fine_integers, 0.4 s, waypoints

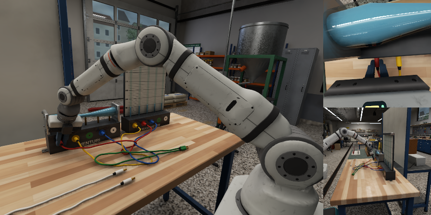R 785 191 905, 36 9 -93, -20 -97 -16, 12. Camera 92 450 1237, 57 -78 -25, -80 -60 6
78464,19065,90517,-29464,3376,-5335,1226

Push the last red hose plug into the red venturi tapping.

78431,19189,90479,-29416,3445,-5387,2626
